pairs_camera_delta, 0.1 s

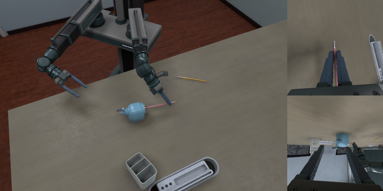R -344 -25 1049, 80 59 13, 49 -76 43, 57. L 144 42 1076, 60 73 34, 21 26 -94, 7. Camera 958, 0 -58 -81

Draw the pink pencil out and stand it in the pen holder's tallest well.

R: position x=+45 y=+21 z=-8 rotation rx=+1.2 ry=+0.7 rz=+3.1 grip=+6 | L: position x=+0 y=-2 z=-3 rotation rx=+0.6 ry=+0.8 rz=-0.6 grip=-7
